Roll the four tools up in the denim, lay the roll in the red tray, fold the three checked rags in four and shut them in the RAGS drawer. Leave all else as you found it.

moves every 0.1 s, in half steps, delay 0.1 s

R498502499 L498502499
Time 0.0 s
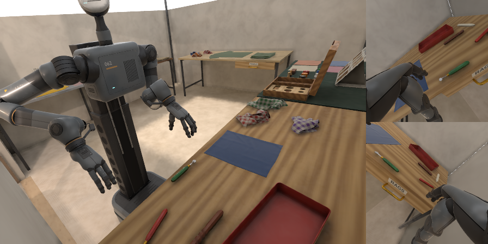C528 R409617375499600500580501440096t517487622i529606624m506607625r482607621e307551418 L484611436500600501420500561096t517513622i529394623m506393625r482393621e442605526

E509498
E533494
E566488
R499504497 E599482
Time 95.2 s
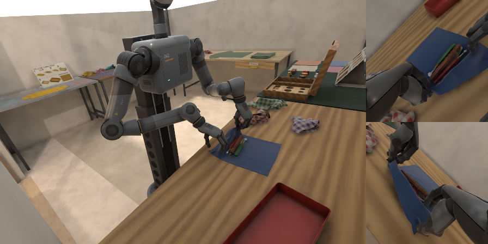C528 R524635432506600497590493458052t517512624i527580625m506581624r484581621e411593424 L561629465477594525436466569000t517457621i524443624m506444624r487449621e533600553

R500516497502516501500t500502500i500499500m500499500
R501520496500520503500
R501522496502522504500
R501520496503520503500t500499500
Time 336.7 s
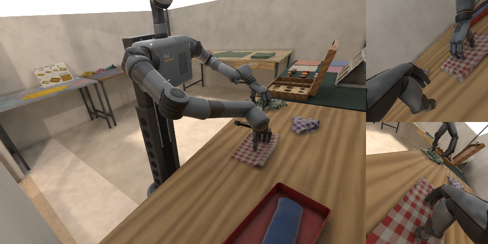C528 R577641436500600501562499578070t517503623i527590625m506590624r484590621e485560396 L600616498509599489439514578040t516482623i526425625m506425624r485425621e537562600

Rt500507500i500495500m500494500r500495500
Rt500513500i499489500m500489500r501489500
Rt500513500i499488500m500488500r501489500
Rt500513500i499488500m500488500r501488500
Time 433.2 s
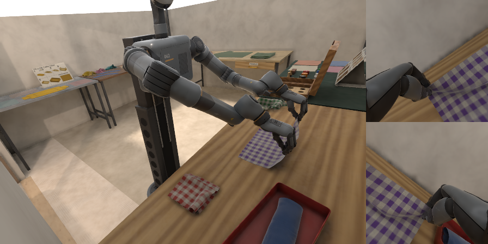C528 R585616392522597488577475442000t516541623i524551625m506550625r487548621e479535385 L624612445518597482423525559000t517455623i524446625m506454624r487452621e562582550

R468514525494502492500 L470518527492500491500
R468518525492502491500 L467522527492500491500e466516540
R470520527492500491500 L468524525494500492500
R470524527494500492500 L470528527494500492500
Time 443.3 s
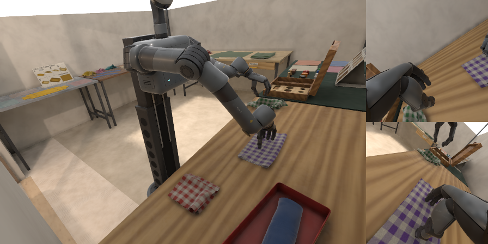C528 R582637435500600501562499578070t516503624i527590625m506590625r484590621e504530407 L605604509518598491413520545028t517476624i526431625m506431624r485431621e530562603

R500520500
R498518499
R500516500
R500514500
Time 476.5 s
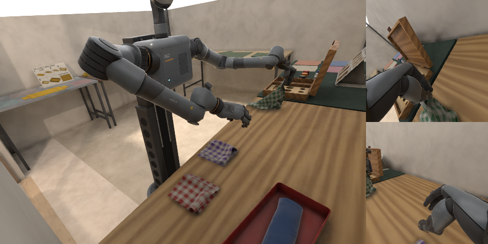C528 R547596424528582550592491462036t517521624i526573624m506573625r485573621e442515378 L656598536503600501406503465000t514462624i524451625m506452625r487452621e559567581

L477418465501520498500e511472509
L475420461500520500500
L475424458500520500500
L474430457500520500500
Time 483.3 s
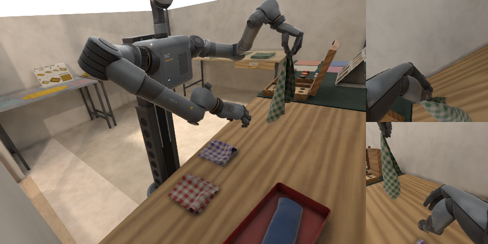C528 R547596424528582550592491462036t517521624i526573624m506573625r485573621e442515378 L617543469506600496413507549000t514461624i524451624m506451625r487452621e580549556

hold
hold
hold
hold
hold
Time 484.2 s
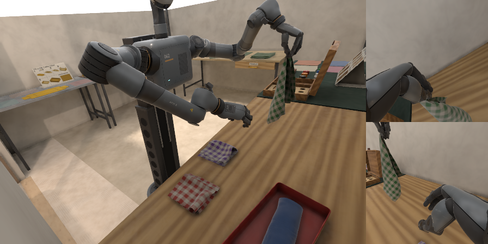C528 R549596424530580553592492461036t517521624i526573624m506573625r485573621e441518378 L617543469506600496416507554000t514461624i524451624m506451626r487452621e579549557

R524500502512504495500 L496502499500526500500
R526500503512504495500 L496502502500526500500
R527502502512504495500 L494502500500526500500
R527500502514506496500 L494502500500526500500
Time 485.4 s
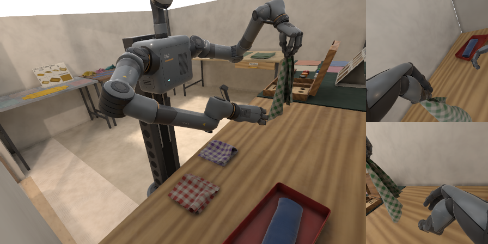C528 R567595426543559569586496450036t517521624i526573624m506573625r485573621e444544378 L613542468502600493460507591000t513460624i524452624m506450626r487452621e578552559

R529504506512506495500 L493502499500526500500
R528504508514506493500 L493502499500526500500
R530504507514506493500 L493502499500526500500
R532504509512506495500 L493502499500526500500
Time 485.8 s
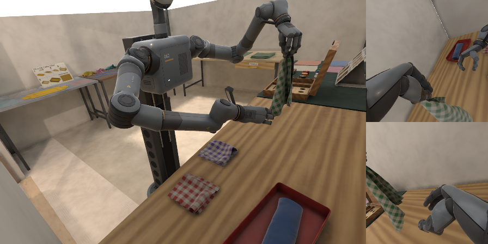C528 R574596428548550572584497446036t517521624i526573624m506573625r485573621e446555381 L612543468501600493479507597000t513460624i524452624m506450626r487452621e578553558

R532502509512506495500 L491500498500526500500
R532504509512506495500 L493502499500526500500m500511494
R532504509512506495500 L492502501500526500500
R529504509511508493500 L490502499500524500500
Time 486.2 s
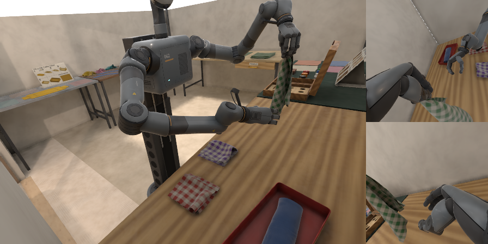C528 R581596430553541575582499443036t517521624i526573624m506573625r485573621e450565385 L610543468500600493498507600000t513460624i524452624m506450626r487452621e579553556

R525504508510506495500 L493500499500520500500
R518502507507504495500 L496502499500516500500
R510500503 L497502500
hold
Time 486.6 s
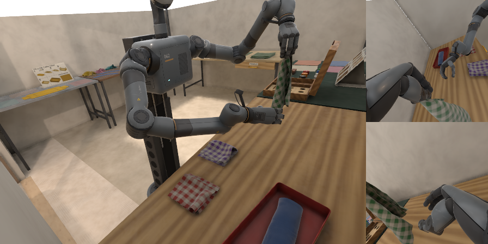C528 R586596432557534575580500440036t517521624i526573624m506573625r485573621e453573390 L609543468499600493513507599000t513459624i524452624m506450626r487452621e579552554

hold
hold
hold
hold
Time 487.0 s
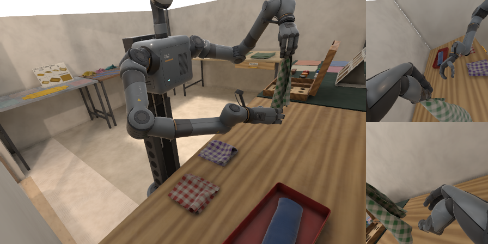C528 R586596432557534575580500440036t517521624i526573624m506573625r485573621e453573391 L609543468499600493512507599000t513459624i524452624m506450626r487452621e579552554

hold
hold
hold
hold
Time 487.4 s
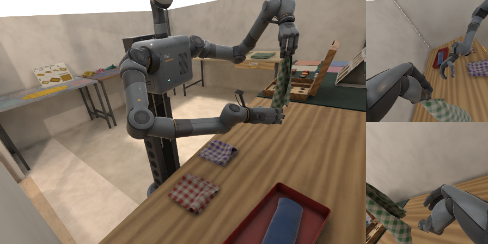C528 R586596432557534575580500440036t517521624i526573624m506573625r485573621e453573391 L609543468499600493512507599000t513459624i524452624m506450626r487452621e579552554

hold
hold
hold
hold
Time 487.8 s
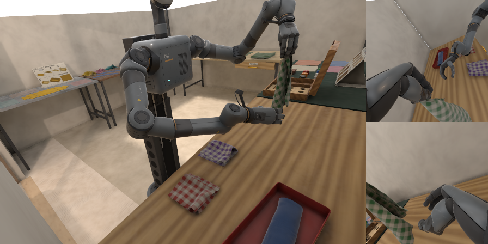C528 R586596432557534575580500440036t517521624i526573624m506573625r485573621e453573391 L609543468499600493512507599000t513459624i524452624m506450626r487452621e579552554

hold
hold
hold
hold
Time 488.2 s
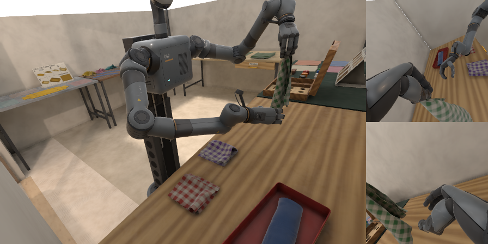C528 R586596432557534575580500440036t517521624i526573624m506573625r485573621e453573391 L609543468499600493512507599000t513459624i524452624m506450626r487452621e579552554

hold
hold
hold
hold
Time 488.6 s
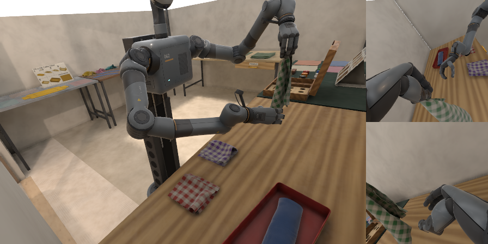C528 R586596432557534575580500440036t517521624i526573624m506573625r485573621e453573391 L609543468499600493512507599000t513459624i524452624m506450626r487452621e579552554

hold
hold
hold
hold
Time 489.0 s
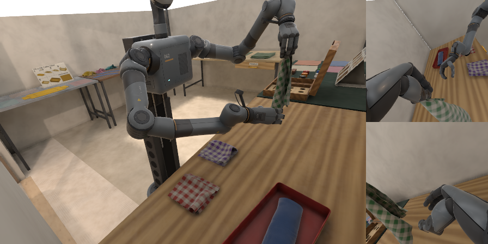C528 R586596432557534575580500440036t517521624i526573624m506573625r485573621e453573391 L609543468499600493512507599000t513459624i524452624m506450626r487452621e579552554

hold
hold
hold
hold
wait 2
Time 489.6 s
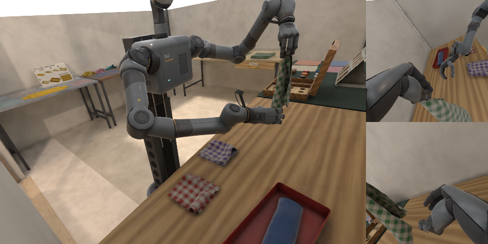C528 R586596432557534575580500440036t517521624i526573624m506573625r485573621e453573391 L609543468499600493512507599000t513459624i524452624m506450626r487452621e579552554

hold
hold
hold
hold
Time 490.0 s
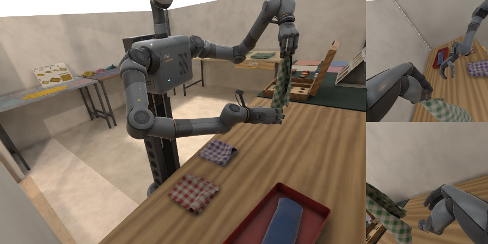C528 R586596432557534575580500440036t517521624i526573624m506573625r485573621e453573391 L609543468499600493512507599000t513459624i524452624m506450626r487452621e579552554

R511500509500504500500
R523498519500510497500
R537494531497514495500
R544494537494518495500
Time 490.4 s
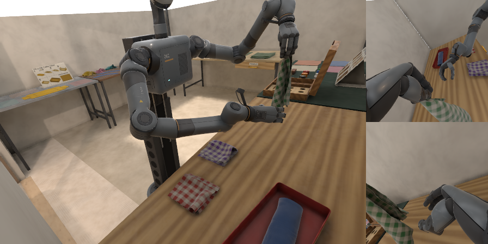C528 R589595434561534572577499436036t517521624i526573624m506573625r485573621e455575393 L609543468499600493512507599000t513459624i524452624m506450626r487452621e579552554

R547496540494520495500
R544498537497518495500
R540498534497514495500e539524546
R537498531497510497500e538514535
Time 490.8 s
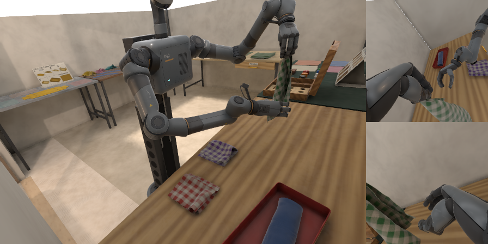C528 R600594442570534562568493427036t517521624i526573624m506573625r485573621e463584404 L609543468499600493512507599000t513459624i524452624m506450626r487452621e579552554

R533500526e535508530 L498502499
R530502523500502500500e531504526
R527504520e528502523
R524508521e525502523
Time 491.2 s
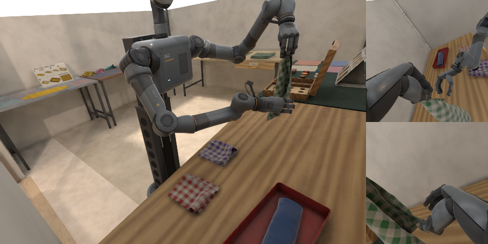C528 R607594448573534559565492425036t517521624i526573624m506573625r485573621e471586411 L609543468499600493512507599000t513459624i524452624m506450626r487452621e579552554

R523510519e523502522
R521512518e520504522
R518514515e516504521
R515514513
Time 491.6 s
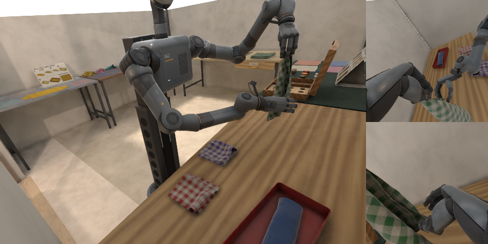C528 R612596452573534559565492425036t517521624i526573624m506573625r485573621e476587416 L609543468499600493512507599000t513459624i524452624m506450626r487452621e579553554

R511512509
R505510507
R502508501
hold
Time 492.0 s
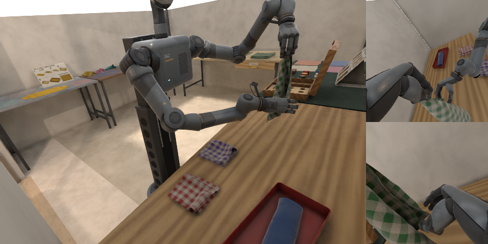C528 R614598454573534559565492425036t517521624i526573624m506573625r485573621e478588420 L609543468499600493512507599000t513459624i524452624m506450626r487452621e579552554

hold
hold
R497498500t500505500i500497500m500494499r500495500
R494496500
R493494499t500505500i500497501m500494500r500495500
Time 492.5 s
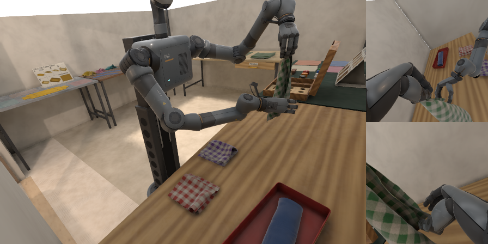C528 R614597454573534559565492425031t517523624i526571624m506570625r485571621e478588420 L609543468499600493512507599000t513459624i524452624m506450626r487452621e579552554

R494496498t500504500i500497500m500495500r500495500
Rt500504500i500496500m500495500r500495500
Rt500504500i499495500m500495500r500495500
Rt500504500m500495500r500495500
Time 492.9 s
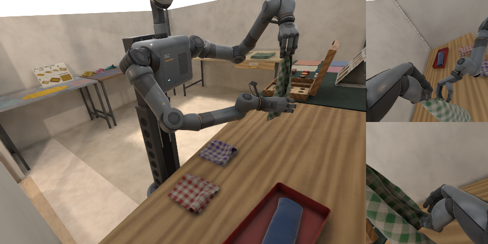C528 R613597453573534559565492425022t517528624i525568624m506564624r486565621e477588418 L608543468499600493512507599000t513459624i524452624m506450626r487452621e579552554

R499500502t500504500i500495500m500495500r500495500
Rt500504500i499495500m500495500r500495500
Rt500504500i499495500m500495500r500495500
Rt500504500i499495500m500495500r500495500
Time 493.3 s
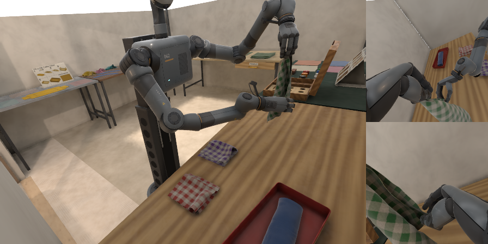C528 R613596454573534559565492425010t517533624i525561625m506557625r486558621e477588418 L609543468499600493512507599000t513459624i524452624m506450626r487452621e579552554

Rt500504500i499494500m500495500r500495500
Rt500505500i499494500m500495500r500495500
R500502500t500505500i499494500m500495500r500495500
Rt500505500i499494499m500495500r500495500
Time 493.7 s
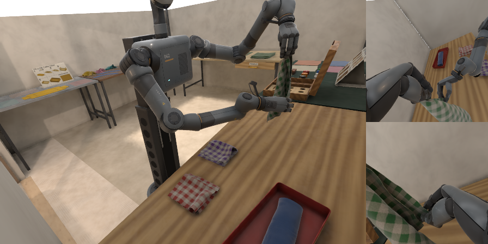C528 R613596453573534559565492425000t517538624i524555625m506551625r487552621e477588418 L609543468499600493512507599000t513459624i524452624m506450626r487452621e579552554

Rt500506500i499493499r500496500
Rt500504499i500496499m500498499
Rt501514495i499491497m500494497
Rt502524490i499485494m500491495
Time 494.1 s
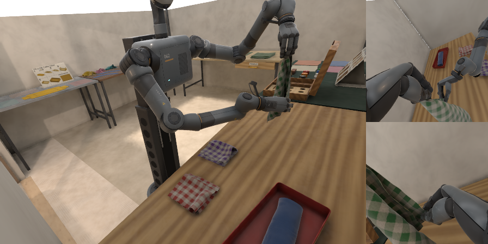C528 R613596453573534559565492425000t517538625i524552625m506550626r487548621e477588418 L609543468499600493512507599000t513459624i524452624m506450626r487452621e579552554

Rt504531486i499482492m500489494
hold
hold
hold
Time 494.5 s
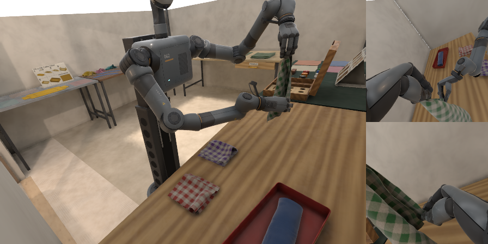C528 R613596454573534559565492425000t517540624i524551625m506549625r487548621e477588418 L609543468499600493512507599000t513459624i524452624m506450626r487452621e579552554

hold
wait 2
R489494491497496503500 L500500506
R479486482494490508500 L504498511
R469476471488486511500 L506498518
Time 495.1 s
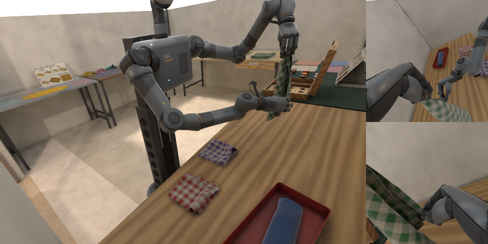C528 R612596453572535560566492425000t517540624i524551625m506549625r487548621e477587416 L609542468499600493512507599000t513459624i524452624m506450626r487452621e579552554

R462470465484482516500 L508498522
R459468465483482517500e493390397 L508500522
R460468469482484519500 L508500522
R464466472482486519500 L507500519
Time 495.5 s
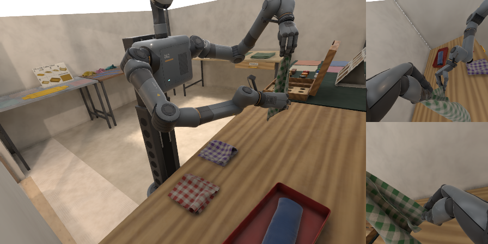C528 R604590446561548563575492434000t517540624i524551625m506549625r487548621e475570396 L610542472499600493512507599000t513459624i524452624m506450626r487452621e579552556

R465466476482486519500 L506502515
R468468479479488519500 L504506514
R471468481476488519500 L505506512
R473468482476490519500 L505508512503498500500
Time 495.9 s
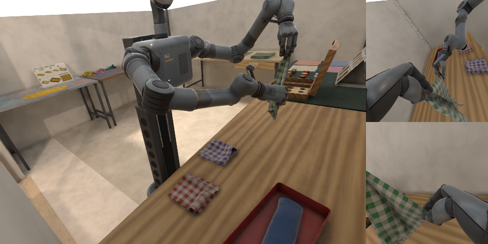C528 R596583440547564561582494443000t517541624i524552625m506549625r487548621e474546384 L611542476499600493512507599000t513459624i524452624m506450626r487451622e578553558

R474468484477492518500 L504510511503496500500
R475466487477492518500t503527488e500392503 L504512508
R475466489476494519500 L502512507501496498500
R475464489475498518500 L500512506
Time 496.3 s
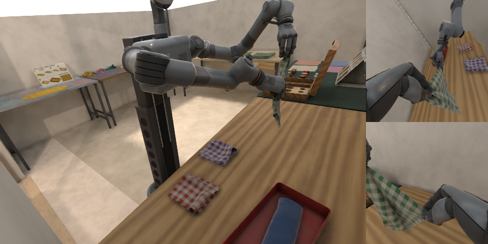C528 R590576437534579551586495450000t517541624i524552625m506549625r487548621e474523383 L612544478499600494511506599000t513459624i524452624m506450626r487449622e577553560

R476464491476500516500 L500512503501496498500r501507497
R476462491476502516500 L499512502
R475462492476504516500 L499514502503496500500
R475460492477506518500 L500516500
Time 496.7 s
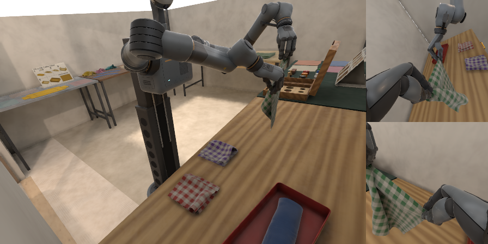C528 R585568434524590536587497450000t517541624i524552625m506549625r487548621e474506386 L612547479499600495509505599000t513459624i524452624m506450626r487450622e576555561

R477460493477510518500e504440529 L500518500501496498500
R477458496476512519500 L500520500501494498500
R477460496477512518500 L500520503
R483466496483512514500 L500516503503496500500
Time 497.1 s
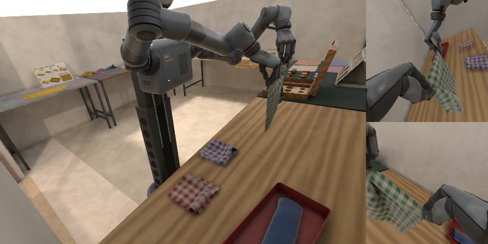C528 R580558433513597519584499445000t517542624i524553626m506549625r487548621e474493392 L612550478499600496506504600000t513459624i524452624m506449626r487449623e575556562

R487476494488510511500t503526488 L502512501503494500500
R492490494492506506500 L504508501
R496498492
hold
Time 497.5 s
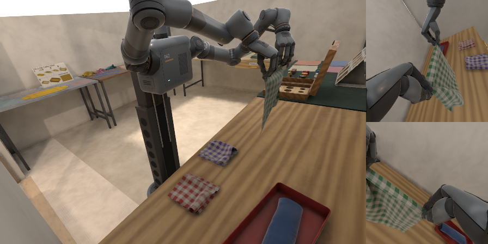C528 R577553433507599509580500440000t517542623i524553626m506548625r487548621e476488396 L611552477499600496505504600000t513459624i524452624m506449627r487447623e575557563

hold
hold
hold
hold
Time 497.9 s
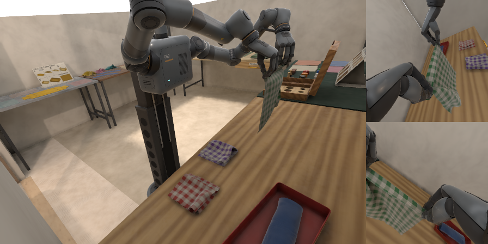C528 R577552432506599508580500440000t517542623i524553626m506548625r487548621e476488396 L611552477499600496505504600000t513459624i524452624m506449627r487447623e575557563

hold
hold
hold
hold
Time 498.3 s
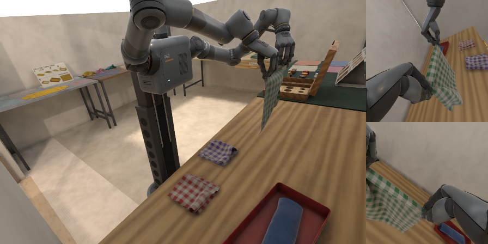C528 R577552432506599508580500440000t517542623i524553626m506548625r487548621e476488396 L611552477499600496505504600000t513459624i524452624m506449627r487447623e575557563

hold
hold
hold
hold
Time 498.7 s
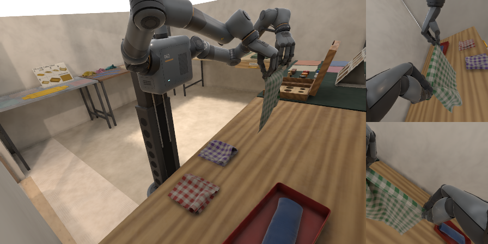C528 R577552432506599508580500440000t517542623i524553626m506548625r487548621e476488396 L611552477499600496505504600000t513459624i524452624m506449627r487447623e575557563

hold
hold
hold
R500502494 Lt506478491i499511495m500508495r500505497
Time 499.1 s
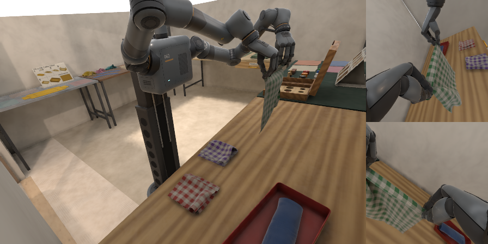C528 R577552432506599508580500440000t517542623i524553626m506548625r487548621e476488396 L611552477499600496505504600000t513459624i524452624m506449627r487447623e575557563

R501500496 L505502504t504496497i500496500m500494498r499494498
R503498497 L502500501t504514500i502480501m500486498r499487499
R504496498 L500500497t503520500i502477500m500484499r499487498
R506496502 L497498495t502523501i502478499m500483499r499490498
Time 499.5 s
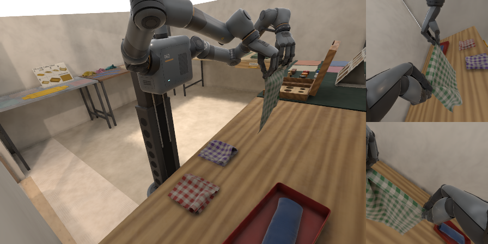C528 R577552432506600508580500440000t517542623i524553626m506548625r487548621e476488397 L611552477499600497505504600001t515461623i524445625m506442625r486438623e575557563

R506496505 L495498493t500511500i501490499m500490499r499492499
R506496505 L495500493t500503500i500497500
R507496504 L494500495i500501501m500499500
R507496504 L494500495
